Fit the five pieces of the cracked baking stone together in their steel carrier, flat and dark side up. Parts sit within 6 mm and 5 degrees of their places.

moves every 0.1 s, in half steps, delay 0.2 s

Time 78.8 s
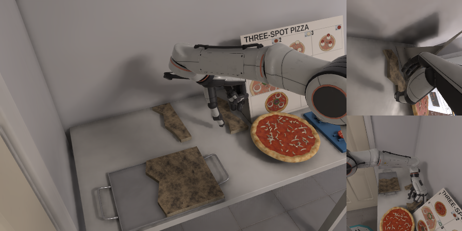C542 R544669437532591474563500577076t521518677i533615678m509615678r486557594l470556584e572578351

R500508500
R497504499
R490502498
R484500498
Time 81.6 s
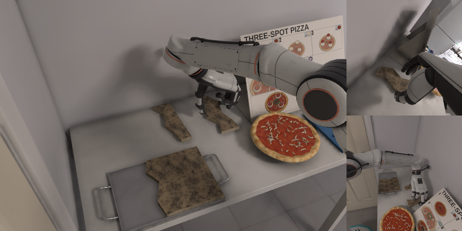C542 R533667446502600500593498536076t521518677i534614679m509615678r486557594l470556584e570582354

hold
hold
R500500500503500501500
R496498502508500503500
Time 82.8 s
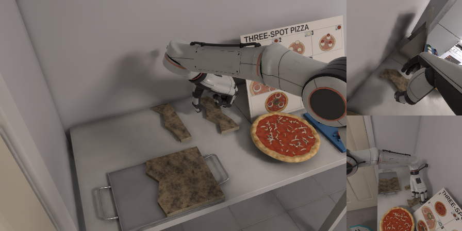C542 R530667448497599512593498536076t521518677i534614679m509615678r486557594l470556584e571579351

R504502498497500499500
R506504500492500497500
R506506500490500496500
R506508500490502496500
R504510498490502496500
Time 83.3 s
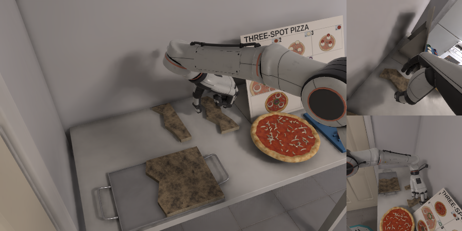C542 R531668448498600509593498536076t521518677i534614679m509615678r486557594l470556584e570580352

R502510499490500496500
R502510499
R502510499
R502508499
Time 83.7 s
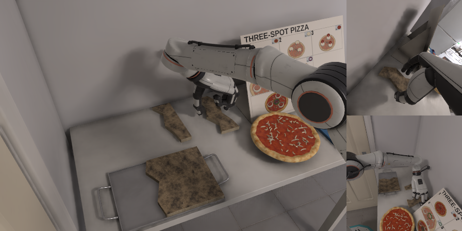C542 R531671448502600500594498535076t521518677i534614679m509615678r486557594l470556584e568586356

R502508499
R501510497
R501510497
R501510497i500500499
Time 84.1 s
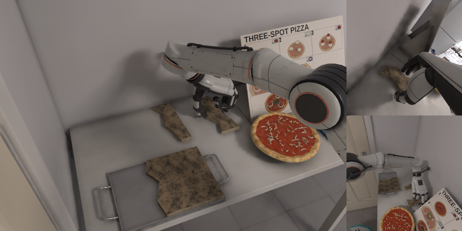C542 R531673448502600500594498535076t521518677i534614679m509615678r486557594l470556584e568586356

R501510497
R501498497
hold
hold
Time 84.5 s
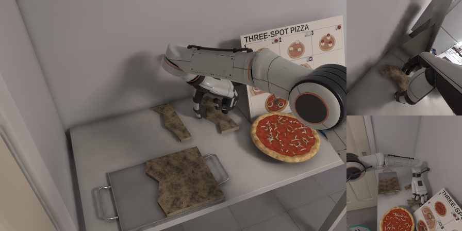C542 R531674448501600501594498535076t521518677i534615678m509615678r486557594l470556584e568586356

hold
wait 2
Rt500504500m500496500
Rt500505500m500495500
Rm500495500
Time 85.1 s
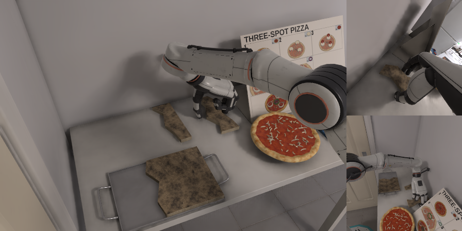C542 R531674448502600500594498535076t522518677i534616678m509615678r486557594l470556584e568586356

Rt500504500m500495500
Rt500504500m500495500
Rt500504500m500495500
Rt500504500m500501500
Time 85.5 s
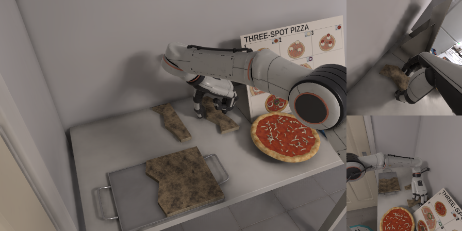C542 R531674448502600500594498535069t522522677i534616678m509609678r486557594l470556584e568586356

Rt500504500
Rt500504500m500502500
Rt499504500
Rt499504500
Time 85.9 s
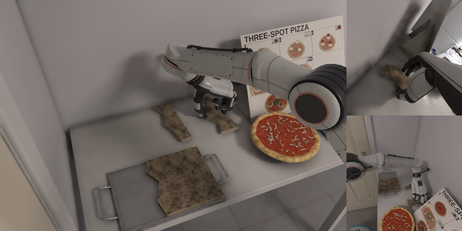C542 R531674448502600500594498535064t522526677i534615678m509608678r486557594l470556584e568586356

Rt500504500
Rt500504500
Rt500504500
Rt500505499i500497500m500497499r500500499
Rt501514497i499492500m500492498r500501497l500501497
Rt502524494i499487499m499488497r500500496l501500496
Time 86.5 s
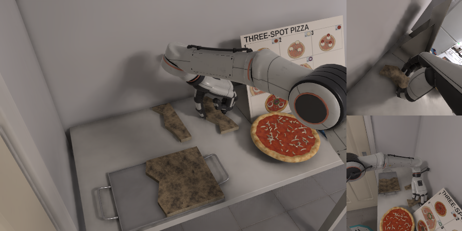C542 R531674447502600500594498535059t521531677i534614678m509608678r486557593l470556584e568586356

Rt502528493i499486499m499487497r500500496l501501496
R502494499t502529492i499485498m499486496r500500496l501501496
R502486499r500500496
R501472497m500486496r500501496l500501497
R498456494500496500500r500501496l500501497
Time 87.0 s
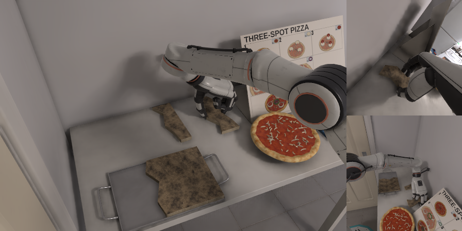C542 R531674448502600500594498535054t520534676i534612678m509606677r486557588l470557579e568586356

R492446486500486500500
R484450472500472500500t504528492r499501496l500501497
R475464461500460500500
R466480451498450501500
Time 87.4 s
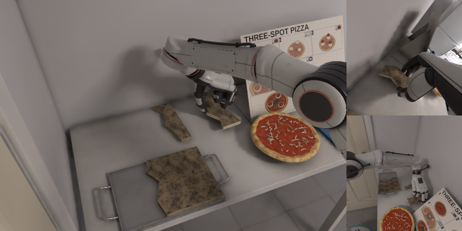C542 R531667446502600500592498539054t520534676i534612678m509606677r486558584l470558575e569583353

R464490446498444501500r500502498l500501498
R463494444500442500500
R464496446501444502500
R464496446499444503500
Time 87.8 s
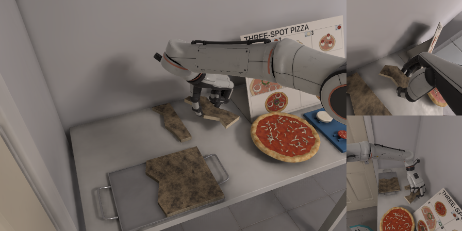C542 R524662437502600500572499570054t521534676i534612678m509606677r486559580l469559573e574570342

R464496446499442503500
R464496446499444503500
R465496448499444503500
R465494448499442503500
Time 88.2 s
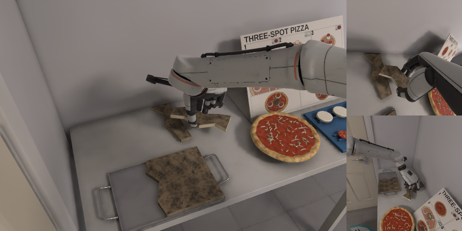C542 R515662426501600500536499593054t521534676i534612678m509606677r486560579l469560572e582562331

R464494446499442503500
R462496447499444503500
R463496448499444503500
R466496449499444503500
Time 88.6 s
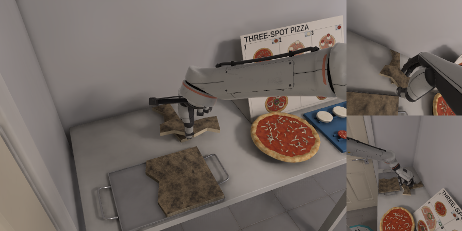C542 R506662413501600500487500599054t521534676i534612678m509606677r486560579l469560572e590556322

R466494449499444503500
R466496451499446503500
R468494455497450503500
R469494459497454503500
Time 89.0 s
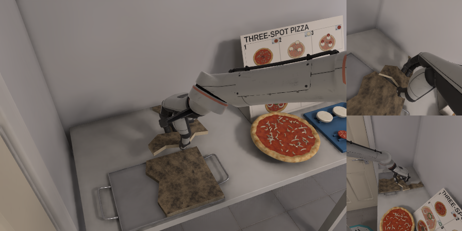C542 R499662403501600501452500588054t521534676i534612678m509606677r486560579l469560572e593554320

R473496462499456503500t505528493i498485498m499485496r499501500
R474496463499458503500
R474496463497458503500
R473496462497458503500
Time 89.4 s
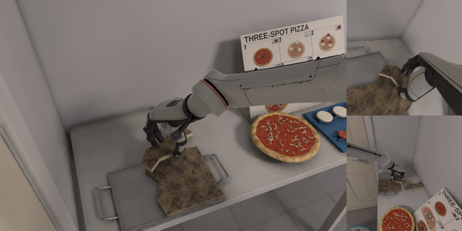C542 R491662392501600501421500561054t522534676i534612678m509605677r486560579l469560572e594554319

R470496460497456503500
R468496455497452503500
R465496452497448503500
R464496450497444503500
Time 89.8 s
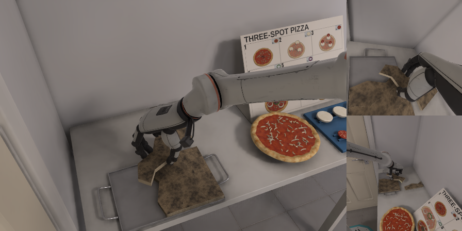C542 R485662383500600501405500532054t522533676i533612678m509605677r485561579l469560572e592555321

R464498450497444503500
R463504448497444503500
R467510453496450502500t502528492m500486496
R474518463496460502500
